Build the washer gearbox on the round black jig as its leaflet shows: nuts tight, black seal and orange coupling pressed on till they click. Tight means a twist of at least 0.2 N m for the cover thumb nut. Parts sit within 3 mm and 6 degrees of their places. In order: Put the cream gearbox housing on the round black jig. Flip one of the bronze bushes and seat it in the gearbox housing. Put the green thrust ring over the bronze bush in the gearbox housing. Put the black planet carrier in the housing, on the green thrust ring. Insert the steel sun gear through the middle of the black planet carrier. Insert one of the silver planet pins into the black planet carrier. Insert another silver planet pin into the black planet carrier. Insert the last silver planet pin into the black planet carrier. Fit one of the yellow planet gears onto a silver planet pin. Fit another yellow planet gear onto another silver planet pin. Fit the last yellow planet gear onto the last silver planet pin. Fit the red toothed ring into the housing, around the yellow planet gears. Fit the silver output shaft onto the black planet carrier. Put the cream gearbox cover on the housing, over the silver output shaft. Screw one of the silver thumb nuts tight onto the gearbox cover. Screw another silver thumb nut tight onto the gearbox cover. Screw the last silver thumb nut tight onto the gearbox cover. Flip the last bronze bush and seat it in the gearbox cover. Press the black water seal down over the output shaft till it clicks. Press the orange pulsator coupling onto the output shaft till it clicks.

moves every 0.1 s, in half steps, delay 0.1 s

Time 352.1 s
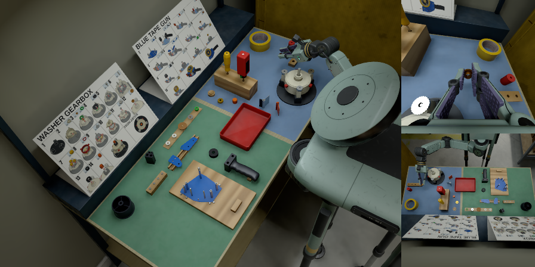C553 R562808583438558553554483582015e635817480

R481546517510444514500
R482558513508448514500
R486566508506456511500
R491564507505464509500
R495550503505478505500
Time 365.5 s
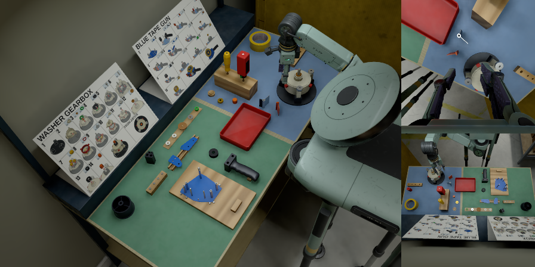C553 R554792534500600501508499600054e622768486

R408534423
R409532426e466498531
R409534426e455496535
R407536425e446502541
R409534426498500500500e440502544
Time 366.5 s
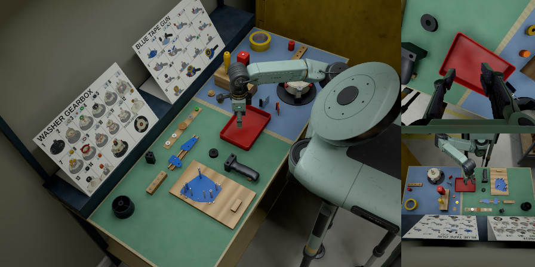C553 R506810494501600500508500600054e593766504

R409534426e387512533
R414534432e390520526
R425532438e399528521
R447532456e425522511
R471530479e464514506
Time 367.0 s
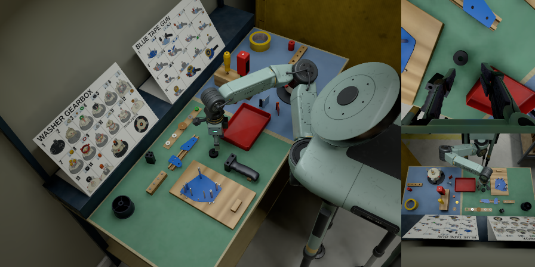C553 R483819475501600500508500600054e564769512

R489522492
R496510497
R498502500500500500500
R500500500
hold
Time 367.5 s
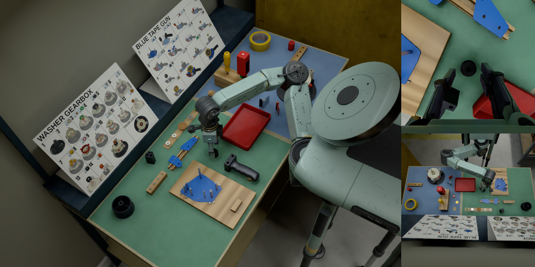C553 R479823472500600500508500600054e559771512

hold
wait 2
R500506502
R502514502
R502524502
R500528500
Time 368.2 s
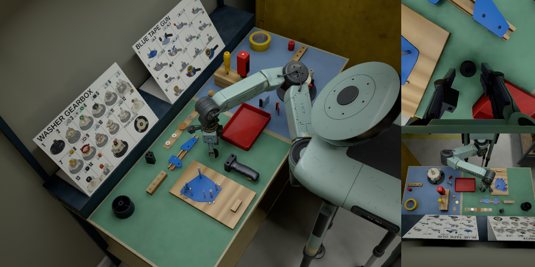C553 R479825472500600500508500600054e559772513

R500522500
R500514500
hold
hold
hold
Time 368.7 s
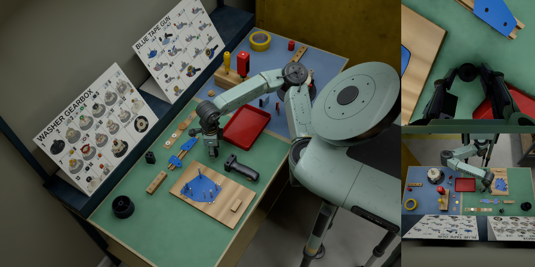C553 R479830472500600500508500600054e559774513

R500500500500500500480
hold
hold
hold
hold
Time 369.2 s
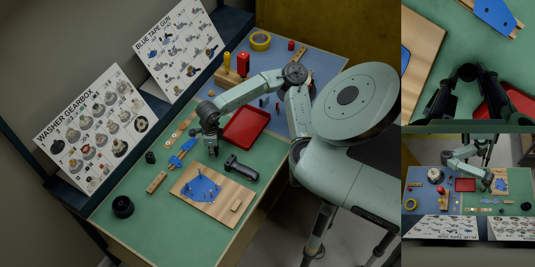C553 R479830472500600500508500600037e559774513

hold
R502488502
R505466505
R518444515
R536428528
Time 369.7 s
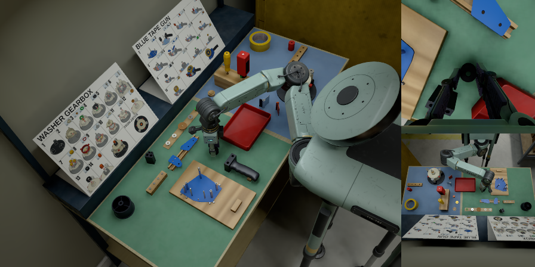C553 R480825473500600500508500600034e560772513

R559430547
R578444564
R589462574
R592472577
R594474579e607502468
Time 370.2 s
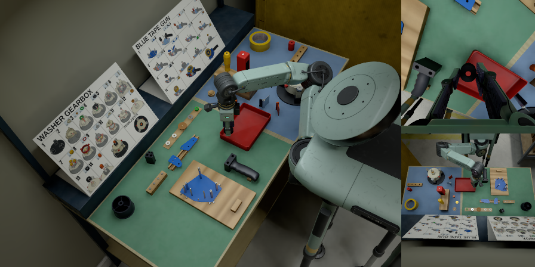C553 R499810488500600500508500600034e580771511

R594476577e603492457
R594476577e596482448
R592476577e583492451
R596474579e574484446
R592476577e563488450
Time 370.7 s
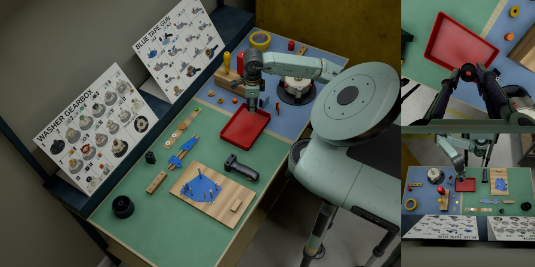C553 R524803509500600499508501600034e607771500

R592476577e553492454
R592476577e542484455
R592476577e533488463
R593474575e524500476
R591476574e518496479
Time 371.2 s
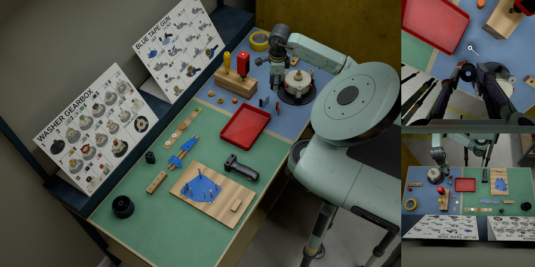C553 R549796530500600499508501600034e620768488

R594476579e511492484
R589478574e503492492
R576482564
R556494550
R531510530
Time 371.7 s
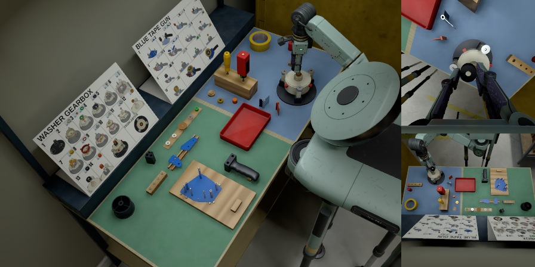C553 R572790548500600499508501600034e623767485

R512514512
R503508505
hold
hold
hold
hold
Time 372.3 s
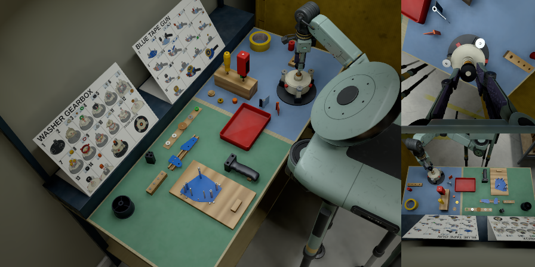C553 R575792551501600500508500600034e623768485

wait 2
R500502500
R500506500e503496492
R500510500e503494492
R500510500e503498494
R500512500
R500512500
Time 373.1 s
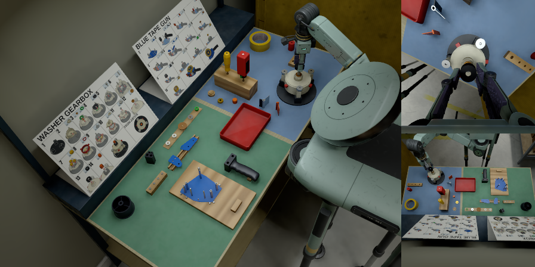C553 R574794551501600500508500600034e624768484

R500510500
R500510500
R500512500
R500512500e505496493
R500510500e504492490
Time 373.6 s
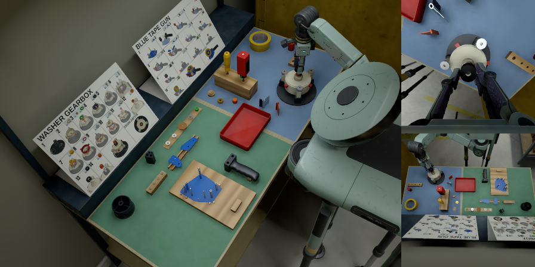C553 R574797551501600500508500600034e624769484

R500508498e503496494
R500510500
R500512500
R500512500500500500497
R500510500
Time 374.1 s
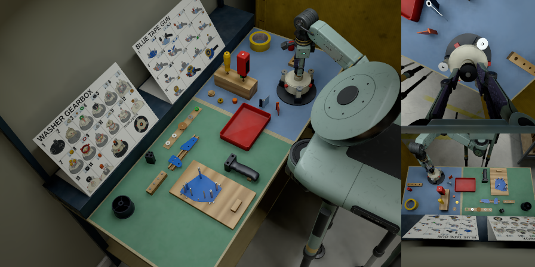C553 R575800551501600500508500600037e625769483

R500510500500500500506
R500510500
R500508500
hold
hold
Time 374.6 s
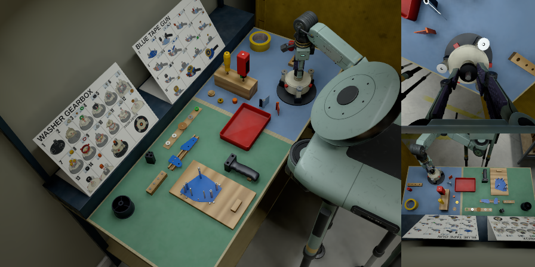C553 R574802551501600500508500600037e626770483

hold
R500500500500500500490
hold
hold
hold
R500502500
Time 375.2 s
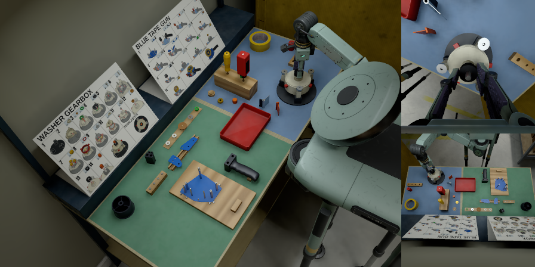C553 R574803551501600500508500600037e626770483

R500506500
R500510500
R500510502
R500510502502500502500
R500512502
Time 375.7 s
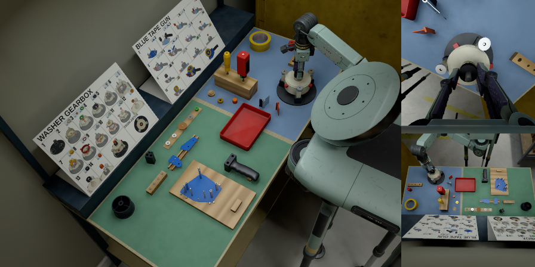C553 R575804551501600500508500600037e626771483

R500512500
R500514502
R500518502
R500522502
R500524502
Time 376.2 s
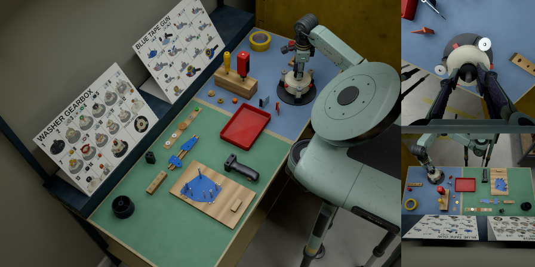C553 R575805551500600501508499600037e627772483

hold
R500518502
R500514502
R500510502
R500504502
R500502502
hold
hold
hold
R500500500
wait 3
R500500500500500500511
hold
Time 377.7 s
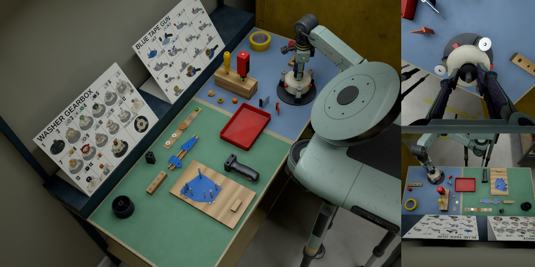C553 R575805551500600501508499600037e627772482

hold
hold
hold
hold
R500492500
R500470502
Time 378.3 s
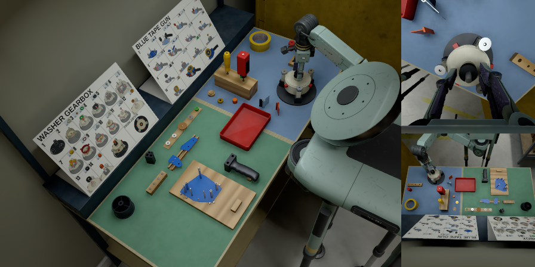C553 R575805551500600501508499600048e627772482

R497444495498498500500
R489420480498494500500e482482509
R477422455500488500500e491492505
R458458424500478500500
R442498403500470500500
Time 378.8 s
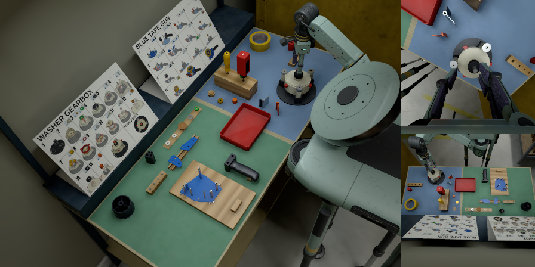C553 R571789544499600501501499600048e624768483

R430526399500464500500e518500479
R421540407498460500500e505500493
R408546421498456500500
R396550442498454502500
R388552466498452502500
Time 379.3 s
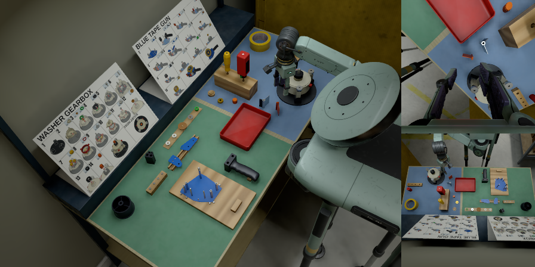C553 R550797521500600501466499594048e626768481

R385550494498452502500
R385548521498454500500
R389546544500458500500
R392544561500460502500
R405538567500466502500
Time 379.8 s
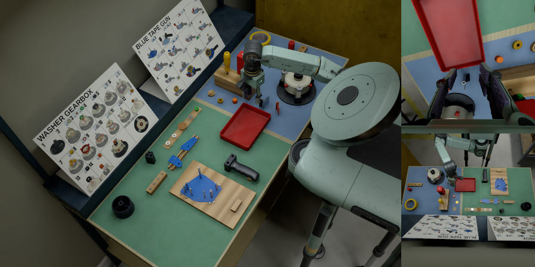C553 R520809525501600500431501572048e606773501

R419532567502472502500
R438528556502478502500
R463530536502488500500
R485526518502494500500
R497514506
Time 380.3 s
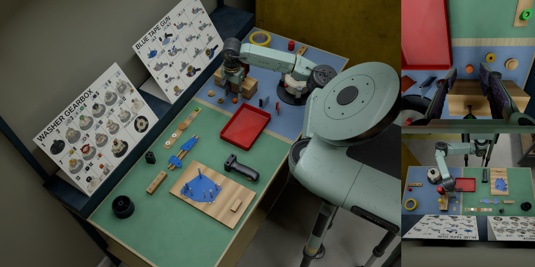C553 R504817538501600499418501557048e587778511

R500504502
hold
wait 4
R500500500500500500482
hold
hold
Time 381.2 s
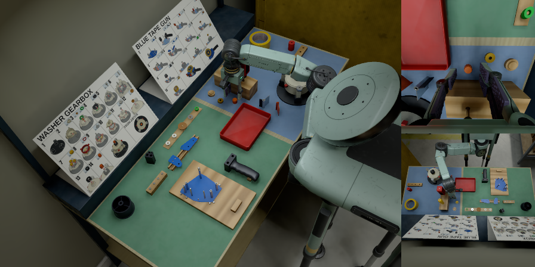C553 R504818538500600500418500557048e587779511

hold
hold
hold
R502502502
R505504507
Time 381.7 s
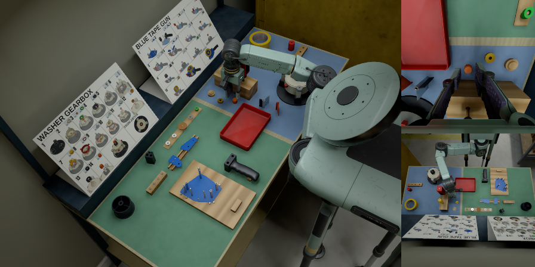C553 R504818538500600500417500556030e587779511

R508512512
R507528509
R504540503
R500542500
R500536500
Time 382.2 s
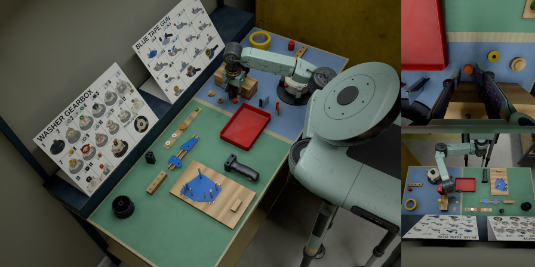C553 R505825540500600500417501556030e588782512

R500526500
R500514500
R500506500
hold
hold
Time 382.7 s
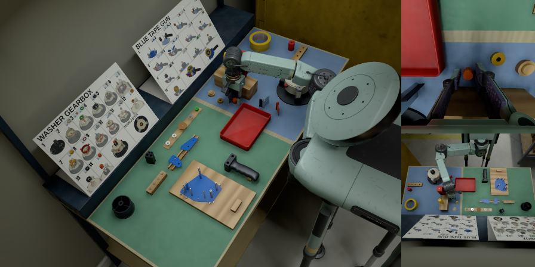C553 R505830540500600500418501557030e589785512

R500500500502500500481
hold
hold
hold
hold
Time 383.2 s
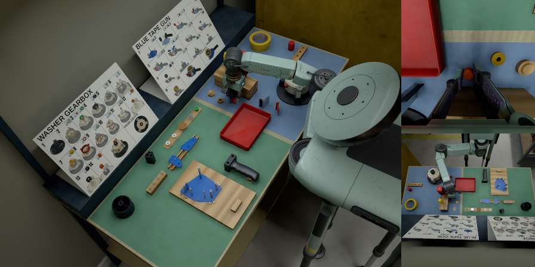C553 R505830540500600501418500557020e589785512

hold
hold
hold
R500498500
R500480500
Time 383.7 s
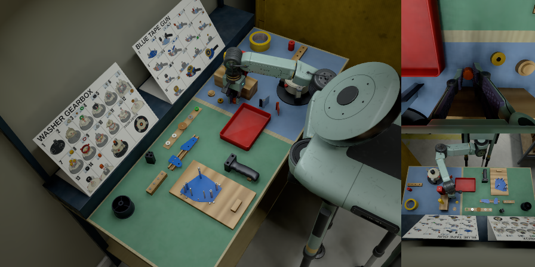C553 R505830540500600501418500557019e589785512

R500456500
R500428500
R500404500
R500388500
R502382498
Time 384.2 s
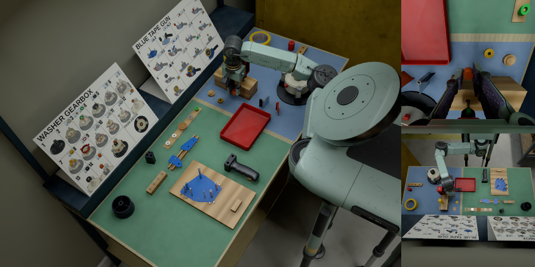C553 R505812540500600501418500557019e587778511

R533408485
R572442470
R603472467
R617486471e603488447
R623492483496504499500e603480433
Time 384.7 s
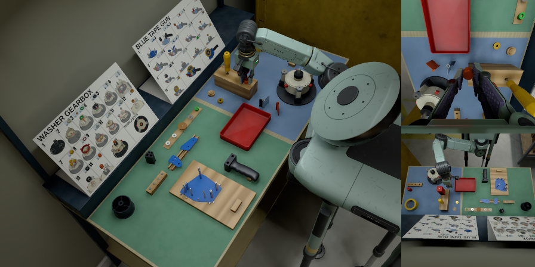C553 R521794535500600501417499556019e596769504

R623490495496510499500e590490436
R622490513498514500500
R623492527498520498500
R616492542498522498500e544496455
R610492556500520498500e531490463
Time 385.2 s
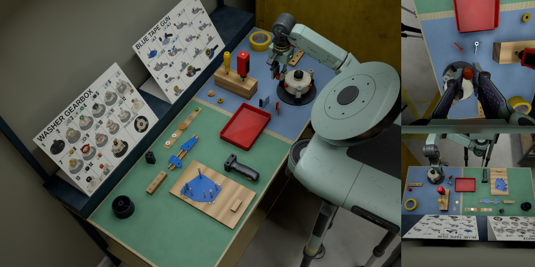C553 R554791537499600500425500566019e619768489

R595492559502518498500
R579496558502516498500
R551508543500512498500
R527520523
R508518510
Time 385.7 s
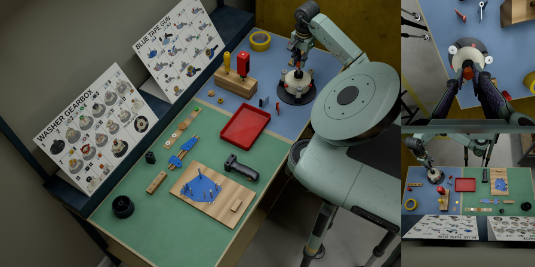C553 R574791550500600499435500576019e623767485

R504508503
hold
R500502500
hold
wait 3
R500504500e501492494
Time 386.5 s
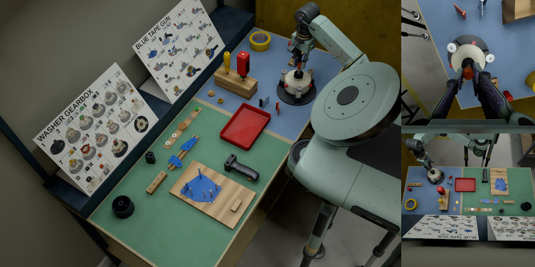C553 R575792551500600500435500576019e623769485

R500510500e501490492
R500510500e503496494
R500510500
R500510502
R500512502
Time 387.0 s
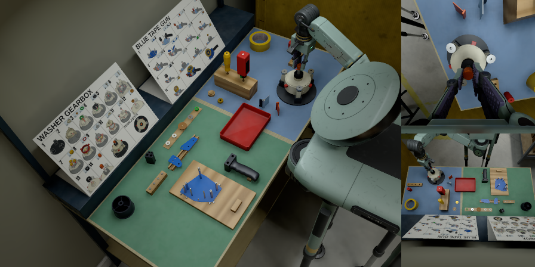C553 R574795551500600500435500576019e624768484

R500512500
R500510500
R500508500
hold
hold
R500508500
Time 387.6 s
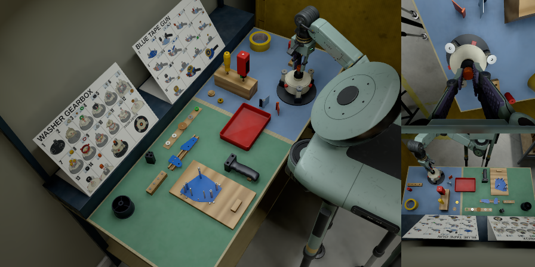C553 R575796551500600500435500576019e625769484

R500512500
R500516500
R500514500
R500516500
R500518500
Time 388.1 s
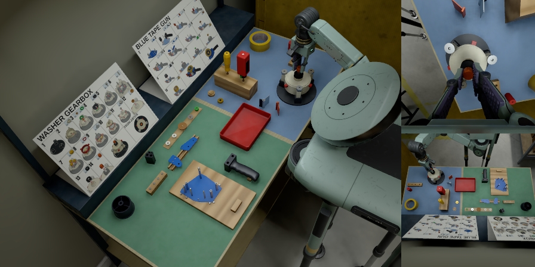C553 R575798551500600500435500576019e625769484

R500522500
R500524500
hold
hold
R500510500
R500506500
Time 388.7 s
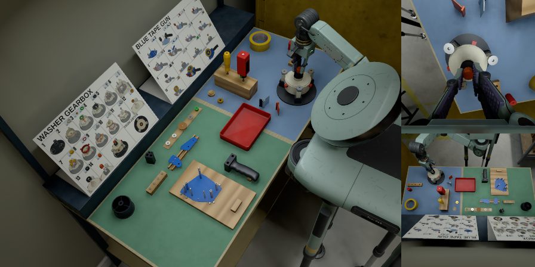C553 R575799551500600501435500576019e626770483

R500504500
hold
hold
R500500500500500500500
hold
hold
hold
R500500500500500500527
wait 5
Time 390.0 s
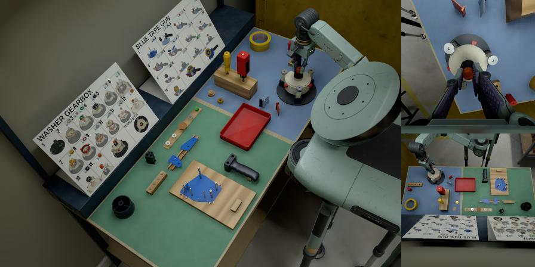C553 R575799551500600500435500576020e625770483

hold
hold
hold
hold
R500496500
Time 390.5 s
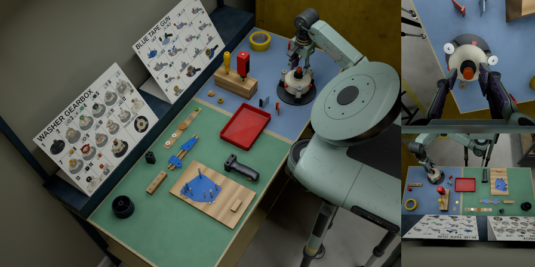C553 R575799551500600500435500576046e625770483

R500488500
R498476500
R498462500
R500460500e486492510
R500472500
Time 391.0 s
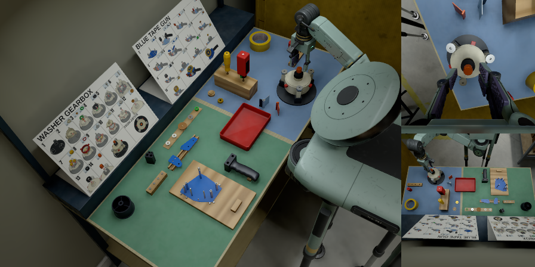C553 R574793551500600500435500576046e624768484

R500484500
hold
R500498500
hold
hold
